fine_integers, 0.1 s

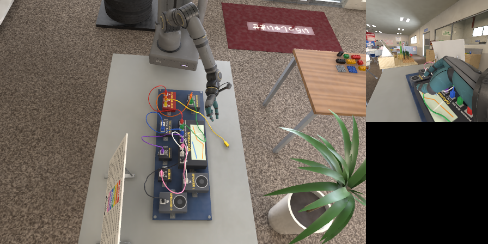R 578 294 198, 68 44 -59, 70 -61 36, 15, tips 13 20 105, 13 59 105, 5 36 62. Base. Camera 1234 108 1184, -52 3 -85, -11 99 11
57796,29432,19837,-23922,-13547,-14028,1531,1295,1970,10479,1290,5881,10541,542,3642,6233,0,0,0

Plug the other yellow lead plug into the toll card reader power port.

57261,33531,14518,-24199,-9547,-13428,1539,1309,1967,10477,1283,5856,10537,539,3642,6218,1,2,0
